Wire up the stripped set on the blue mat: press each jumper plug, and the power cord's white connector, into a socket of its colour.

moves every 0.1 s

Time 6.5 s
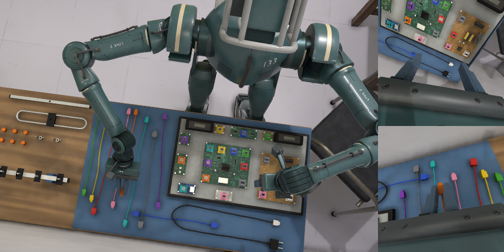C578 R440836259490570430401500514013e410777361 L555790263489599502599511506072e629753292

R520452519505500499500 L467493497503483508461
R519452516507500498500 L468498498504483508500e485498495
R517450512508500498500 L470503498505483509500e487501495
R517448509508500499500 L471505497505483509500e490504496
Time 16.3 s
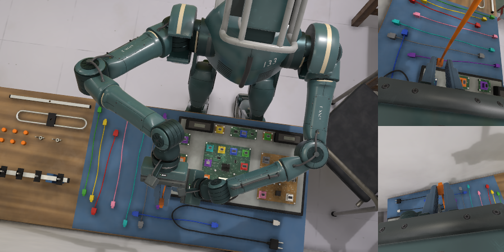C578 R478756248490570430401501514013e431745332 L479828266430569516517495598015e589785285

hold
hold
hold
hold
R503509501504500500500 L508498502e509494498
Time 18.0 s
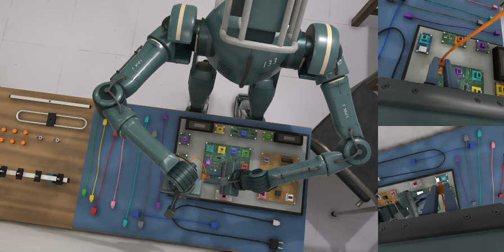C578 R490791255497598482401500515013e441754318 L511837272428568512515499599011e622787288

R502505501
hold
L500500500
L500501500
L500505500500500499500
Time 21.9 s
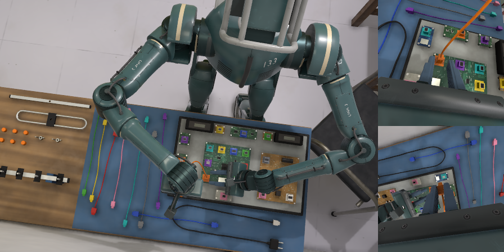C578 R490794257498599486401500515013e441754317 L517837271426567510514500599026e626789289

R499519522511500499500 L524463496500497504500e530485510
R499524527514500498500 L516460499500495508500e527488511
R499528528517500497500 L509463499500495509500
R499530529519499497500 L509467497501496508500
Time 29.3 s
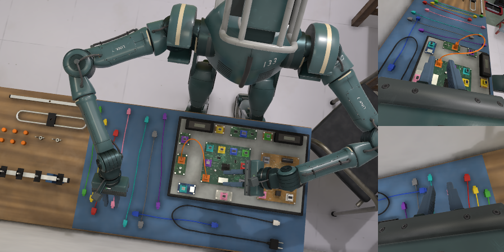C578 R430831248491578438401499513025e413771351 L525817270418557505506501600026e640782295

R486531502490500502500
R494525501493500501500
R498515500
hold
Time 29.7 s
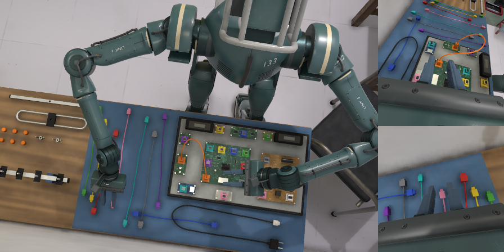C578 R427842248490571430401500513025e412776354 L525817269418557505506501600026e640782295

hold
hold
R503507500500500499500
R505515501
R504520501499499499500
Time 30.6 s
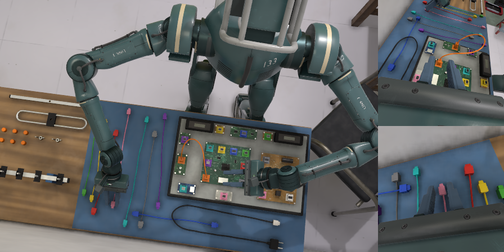C578 R428852249492570429401502513025e413781352 L525817269418557505506501600026e640782295

R500508500
R501505500
hold
hold
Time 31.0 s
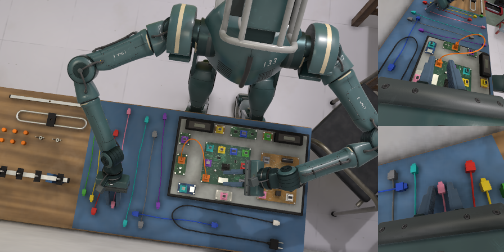C578 R428854249492570429401502513025e414782351 L525817269418557505506501600026e640782295

hold
R500499500500500500475
hold
hold
hold
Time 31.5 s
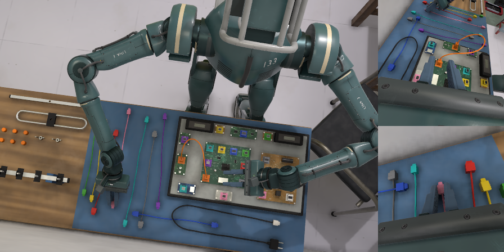C578 R428854249492570429401502513013e414782351 L525817269418557505506501600026e640782295

hold
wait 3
R500489500 L500500500500500500508
R501476500
R504463499e497484505
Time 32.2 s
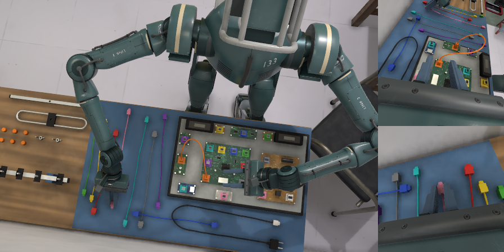C578 R428849249492570429401502513013e413780352 L525817269418557505506501600034e640782295

R507457499500501500500e497482505
R511451499499502500500
R514449499499504501500
R515448497498505501500
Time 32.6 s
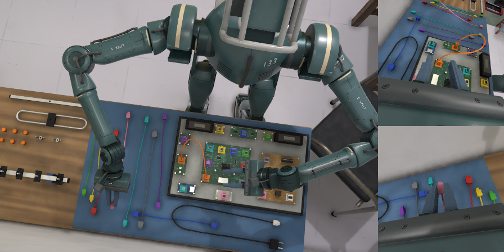C578 R432830248490570429401501516013e412773355 L525817269418557505506501600034e640783295

R516448496498506501500
R516449496499507501500
R517449496500508502500
R520450495501508502500e510479479
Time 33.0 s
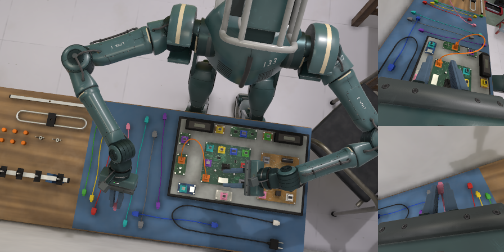C578 R438811247483568429403500524013e414768351 L525817270418557505506501600034e640783295

R522450494501508501500e512476478
R524452494500508501500e514477477
R525454495498508501500e516476478
R529455496496508502500e518476478
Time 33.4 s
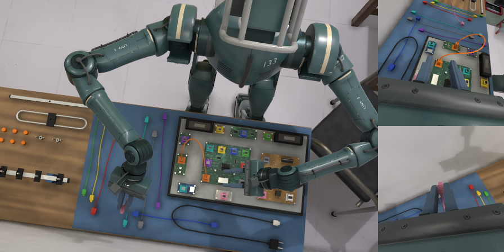C578 R448788244472568432407498536013e419758341 L525817269418557505506501600034e640782295

R532456498494508503500 L500498500
R535458500491509504500 L499491497499504499500
R537460502489508505500 L498484494499508497500
R539463504488508506500 L495482487499512496500
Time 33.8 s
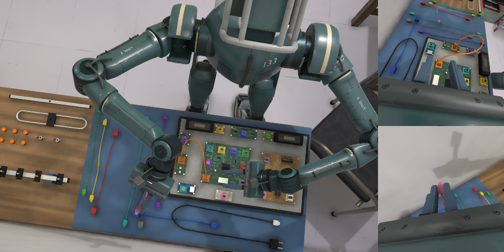C578 R462771244460558429412498547013e429748332 L525814268419558509512502599034e638781294

R540465506488507507500 L492483482498515495500
R542466508489507506500 L490488478498517495500
R541467509489506506500 L488494477498518495500
R539470509491505505500e536475487 L485501479499519495500
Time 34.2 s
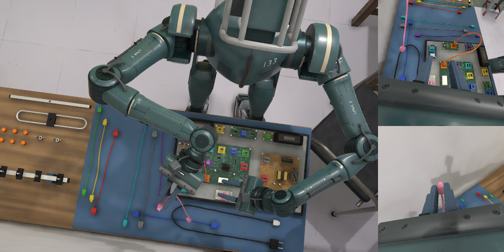C578 R477758247450543425417499555013e442739324 L521809261426563523532503595034e624780287

R535474509493505504500e537470494 L483505481499518495500
R529477508495504502500e533470501 L482509485498516495500
R523480506497502502500e527475505 L483512489498514495500
R514484503499501501500e518481506 L483515496499511496500
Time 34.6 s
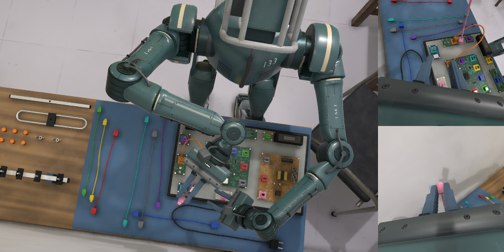C578 R492746251443533425421500561013e456727323 L513812254440569540557501582034e601779283

R507487502499501500500e511486506 L486515502500508498500
L492510503
R502498500
hold
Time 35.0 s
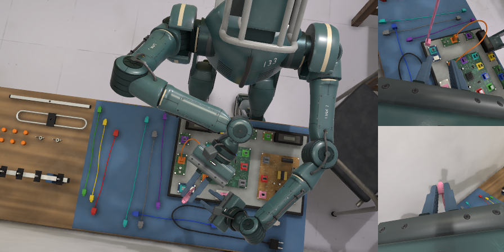C578 R494743251442532425421501562013e459724325 L510817255444570545563500578034e593779284

L500501500500500500500
hold
L500500500
hold
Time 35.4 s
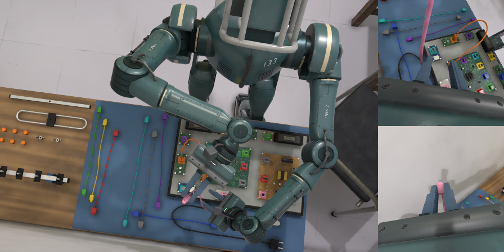C578 R494743251442532425421500562013e459724325 L510817255445570545563500578034e593780284

hold
hold
hold
hold
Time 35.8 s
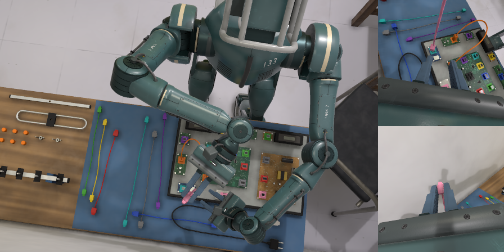C578 R494743251442532425421500562013e459724325 L510817254444570545563500578034e593780284

hold
hold
hold
hold
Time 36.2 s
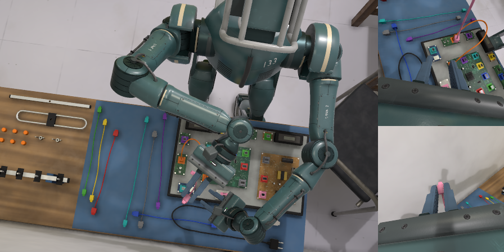C578 R494743251442532425421500562013e459724325 L510817254444570545563500578034e593780284

hold
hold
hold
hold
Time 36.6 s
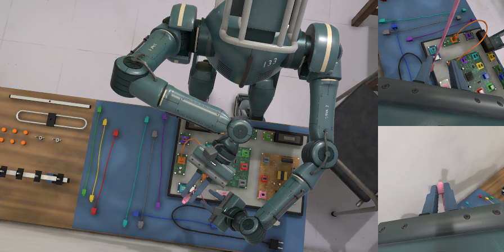C578 R494743251442532425421500562013e459724325 L510817254444570545563500578034e593780284

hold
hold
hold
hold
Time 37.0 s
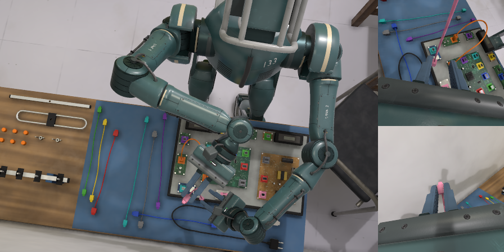C578 R494743251442532425421500562013e459724325 L510817254444570545563500578034e593780284

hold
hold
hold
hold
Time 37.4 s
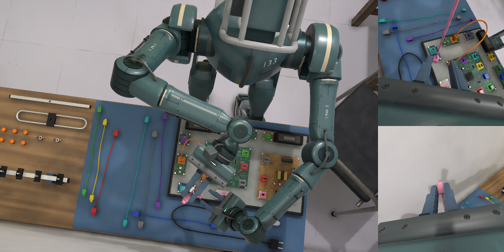C578 R494743251442532425421500562013e459724325 L510817254444570545563500578034e593780284

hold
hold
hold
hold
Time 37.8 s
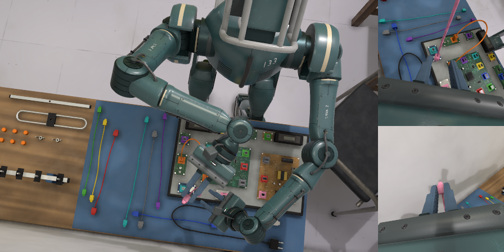C578 R494743251442532425421500562013e459724325 L510817254444570545563500578034e593780284

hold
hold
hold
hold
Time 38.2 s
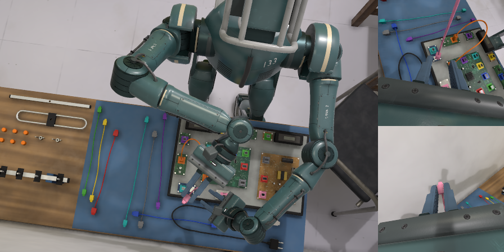C578 R494743251442532425421500562013e459724325 L510817254444570545563500578034e593780284

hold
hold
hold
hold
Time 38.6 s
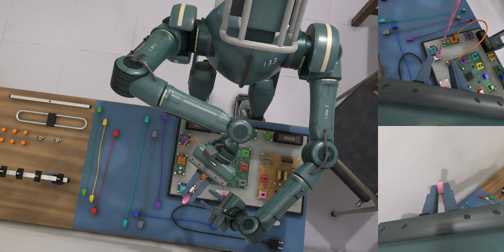C578 R494743251442532425421500562013e459724325 L510817254444570545563500578034e593780284

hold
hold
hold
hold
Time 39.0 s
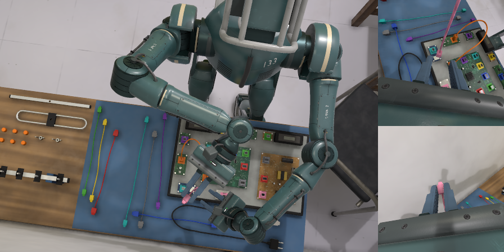C578 R494743251442532425421500562013e459724325 L510817254444570545563500578034e593780284

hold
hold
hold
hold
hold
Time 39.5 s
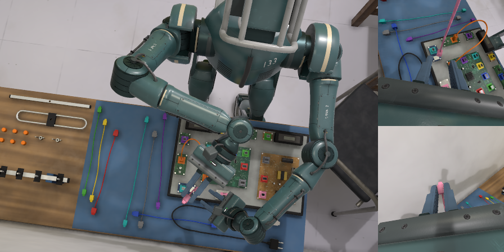C578 R494743251442532425421500562013e459724325 L510817254444570545563500578034e593780284

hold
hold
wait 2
L496507502498501502500
L493514505496501504500
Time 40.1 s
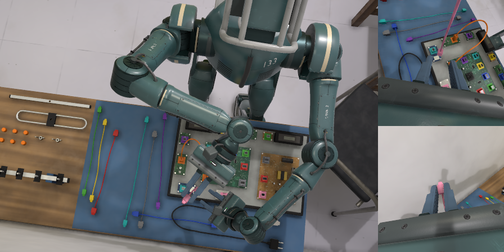C578 R494743251442532425421500562013e459724325 L509817254444570545563500578034e593780284

L489518509497501503500
L488518509498501502500
L487517510
L488515508
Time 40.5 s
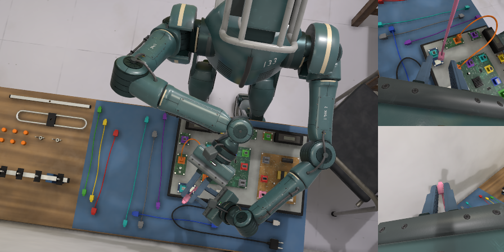C578 R494743251442532425421500562013e459724325 L504825258442569543564506577034e593785284

L490511507
L493508505
L497505503
hold
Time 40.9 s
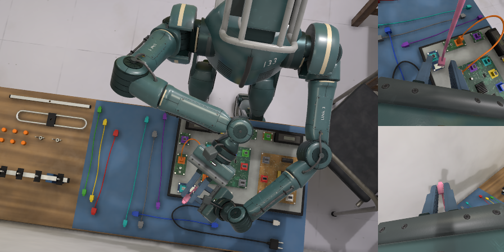C578 R494743251442532425421500562013e459724325 L501828261442570543564506577034e592787285

hold
L500500500
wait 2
L500500500500500500466
hold
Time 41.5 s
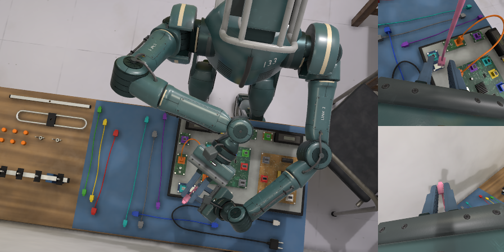C578 R494743251442532425421500562013e459724325 L501829261442570543564506577024e592787285

hold
hold
hold
hold
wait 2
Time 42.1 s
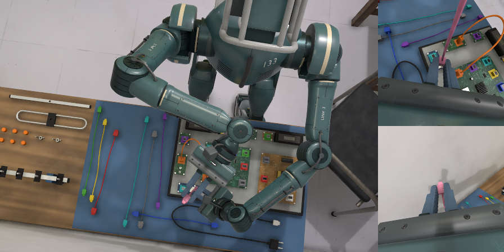C578 R494743251442532425421500562013e459724325 L501829261442570543564506577011e592787285

R500509500499501498500e502498501 L509497499500497499500
R500519500497503495500e503498501 L519495498501493499500e529495497
R500526500496505492500e504502497 L526494496501489500500
R500529499496507489500e504504495 L528495495502486500500
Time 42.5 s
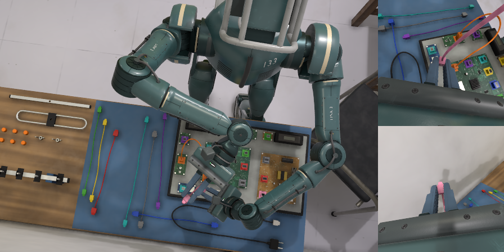C578 R494749251441533426424508564013e460724325 L508827260439570538557505582011e602786284

R499531499495508486500e505504494 L529497495503484500500
R499530500494509486500e503506492 L530501495503483500500
R499530501494509486500e501510490 L529506494502483499500
R499530501494509487500e503508492 L526511493502484498500
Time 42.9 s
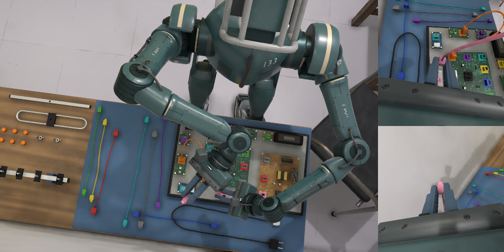C578 R493762251439540431436527572013e461726321 L520827258432569525536502593011e620785287

R499528501495509488500e505504495 L521517494501485497500
R500526501496508489500e504505494 L517520495501487498500
R500525500497506491500 L511522497501490499500
R499523500498504494500 L505522498500494499500
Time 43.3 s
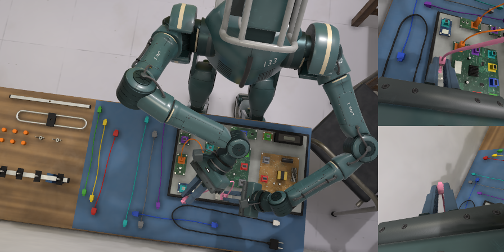C578 R493775251439546436451541577013e463729319 L527836256430570512516499599011e628787290

R499513500498502497500 L501514499500497500500
R500504500 L500505500500499500500
R500500500500500500500
hold
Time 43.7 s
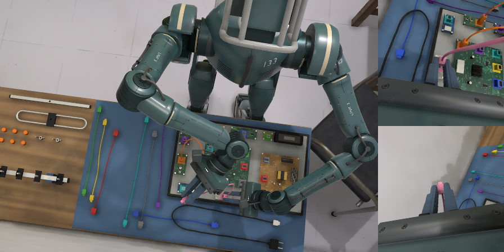C578 R493777251439546436452543577013e462731317 L527839255430571511515499599011e628788290

hold
hold
L500505500
L500510500500500501500
L500512500
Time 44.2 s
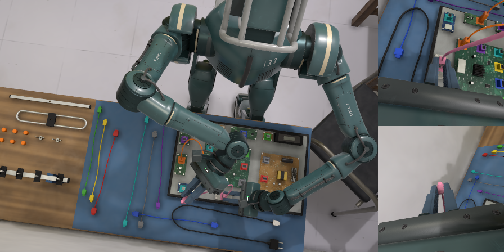C578 R493777251439546436452543577013e462731317 L527841255430570511515499599011e628789290

L500509500
L500508500
L500507500
L500507500
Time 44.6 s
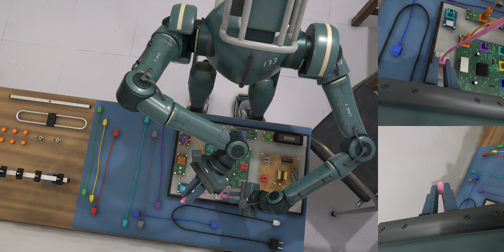C578 R493777251439546436452543577013e462731317 L527844255429570511515499599011e628792291

L500506500
L500507500
L500509501
L501512501
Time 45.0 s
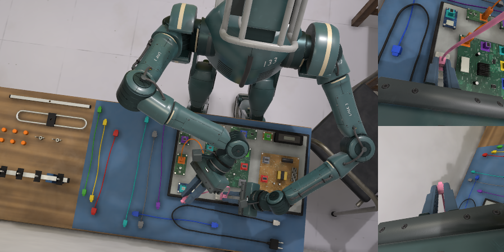C578 R493777251438546436452543577013e462731317 L527845255429569511515500599011e628793291

R500501499 L501514501
L501515501
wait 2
L501517501
L501519501
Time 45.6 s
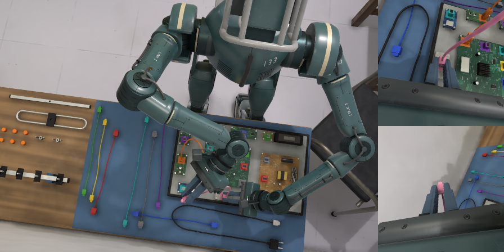C578 R493777252438546436452543577013e462731317 L527845255428568511515500599011e628793291

L501520501
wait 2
L501522501
L501524502
L501525502
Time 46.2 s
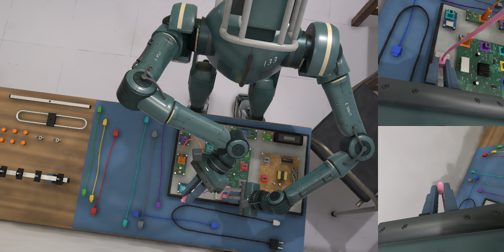C578 R493776252438546436452543577013e462731317 L527845255427568511515500599011e628794291

hold
hold
L501527502
L501529502
L501530502
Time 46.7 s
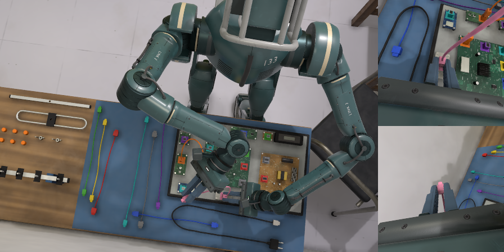C578 R493776252438546436452543577013e462731317 L527845255427567511515501599011e628794291

hold
hold
L501515501
L501502500
L501495500
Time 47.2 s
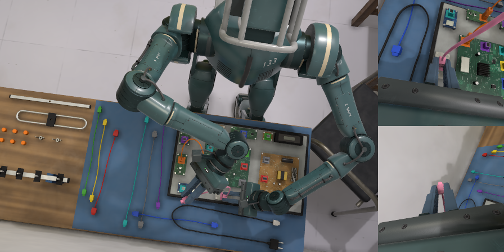C578 R493777251438546436452543577013e462731317 L527845255429569511515499599011e628793291

L501492500
hold
L500499500
L500504499e499498499
